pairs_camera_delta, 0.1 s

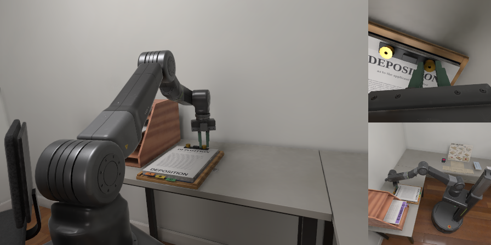R 95 105 1151, 6 97 23, 100 -6 -1, 22. Base. Camera 1209, -6 -97 -23

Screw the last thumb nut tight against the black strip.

position x=-1 y=+0 z=+0 rotation rx=+0.1 ry=+2.8 rz=+0.7 grip=+15
